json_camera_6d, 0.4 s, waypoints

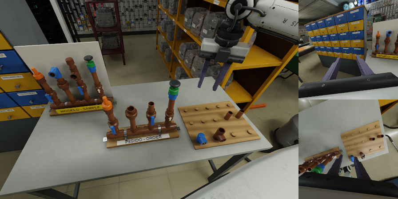R 229 -56 507, -1 71 71, 95 23 -22, 46. L -584 229 283, -58 -42 70, 81 -42 42, 62. Base. Head -24 45. Camera 606, 0 -71 -71
{"right": {"position": [0.229, -0.056, 0.507], "rotation": [0.317, -0.670, 0.672, 0.949, 0.230, -0.218], "gripper": 0.046}, "left": {"position": [-0.584, 0.229, 0.283], "rotation": [-0.119, -0.809, -0.575, 0.809, -0.415, 0.417], "gripper": 0.062}, "base": [0.000, 0.000, 0.000], "head": [-0.417, 0.786]}

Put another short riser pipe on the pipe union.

{"right": {"position": [0.342, -0.009, 0.586], "rotation": [0.046, -0.709, 0.704, 0.999, 0.031, -0.034], "gripper": 0.046}, "left": {"position": [-0.584, 0.229, 0.283], "rotation": [-0.119, -0.809, -0.575, 0.808, -0.416, 0.418], "gripper": 0.062}, "base": [0.000, 0.000, 0.000], "head": [-0.415, 0.785]}
